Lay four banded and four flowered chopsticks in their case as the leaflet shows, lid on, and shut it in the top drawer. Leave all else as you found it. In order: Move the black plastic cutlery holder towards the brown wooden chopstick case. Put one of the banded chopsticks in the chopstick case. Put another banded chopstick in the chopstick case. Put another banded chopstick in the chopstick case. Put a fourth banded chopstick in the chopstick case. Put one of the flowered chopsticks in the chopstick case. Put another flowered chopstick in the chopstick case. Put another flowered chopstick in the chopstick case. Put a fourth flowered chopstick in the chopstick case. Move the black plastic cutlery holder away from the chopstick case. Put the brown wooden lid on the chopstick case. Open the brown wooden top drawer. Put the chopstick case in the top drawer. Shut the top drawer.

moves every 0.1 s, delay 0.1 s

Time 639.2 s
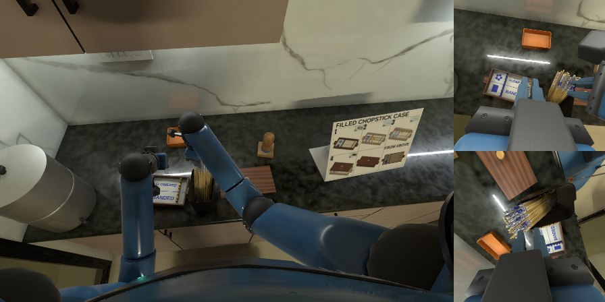C557 R474676355497600501476500403020e522637293 L443663349495579561600503504009e446652242 E494557

R530506539487506501500 L552521516506505498500
R529510532487505500500 L546519514505504498500
R527510526488504500500 L540517512504504499500
R522509521490504500500 L534513510504504499500
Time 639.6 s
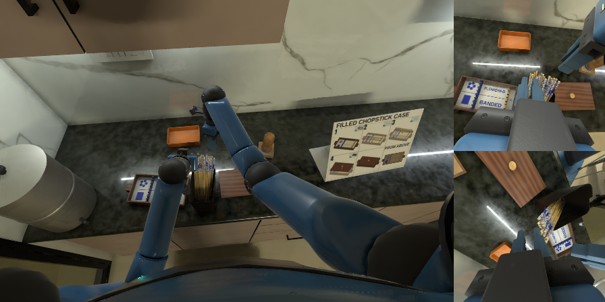C557 R487678373495598480467480408020e525624312 L466674357501574567600501497009e446652243 E494557

R515507514493503500500 L524509507503503499500
R507503506 L511505503
hold
L500499499
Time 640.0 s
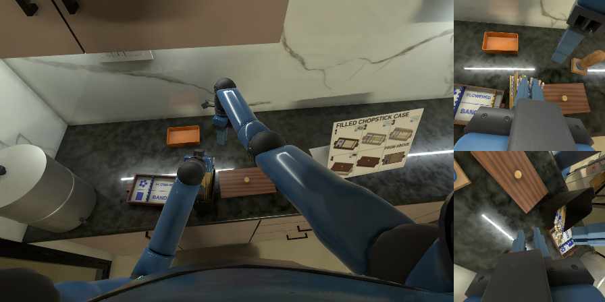C557 R494681379494595469463469412020e526610324 L477678360504571570600501493009e447652245 E494557

hold
hold
hold
hold
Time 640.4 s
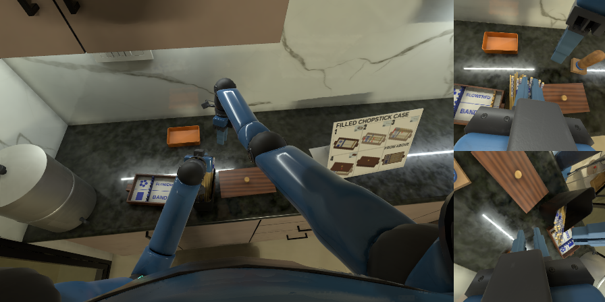C557 R494681380494595470463470412020e526611324 L477678360505571570600500493009e448652246 E494557

hold
R500499499
R500499498
hold
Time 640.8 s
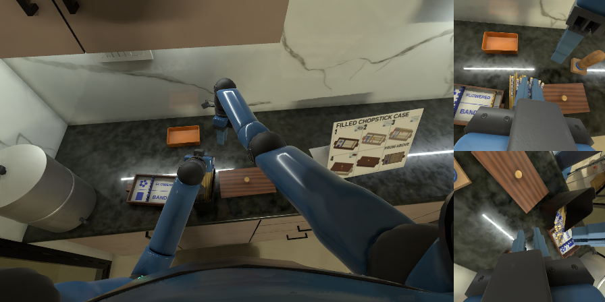C557 R494681379494595470463470412020e526611323 L477678360505571570600500493009e448652245 E494557

hold
hold
L492504500500499497500
L485510499500498495500
